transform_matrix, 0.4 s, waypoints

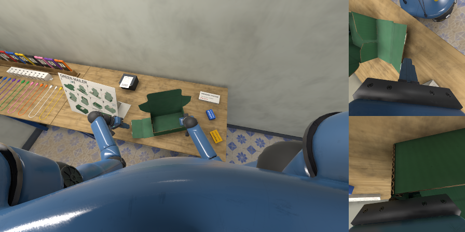R 481 -110 26, 54 6 -84, -12 99 0, 13. L 442 297 50, 6 -50 -87, -10 86 -50, 0. Base. Camera 91 -5 879, 44 -4 -90, -8 -100 0
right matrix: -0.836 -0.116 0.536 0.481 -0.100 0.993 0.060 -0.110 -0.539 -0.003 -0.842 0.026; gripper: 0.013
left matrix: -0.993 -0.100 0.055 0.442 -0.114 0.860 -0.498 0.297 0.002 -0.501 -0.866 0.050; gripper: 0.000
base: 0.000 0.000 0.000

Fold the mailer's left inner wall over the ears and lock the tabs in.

right matrix: -0.825 -0.110 0.555 0.481 -0.087 0.994 0.068 -0.110 -0.559 0.008 -0.829 0.022; gripper: 0.010
left matrix: -0.995 -0.092 0.048 0.444 -0.104 0.865 -0.490 0.285 0.004 -0.493 -0.870 0.022
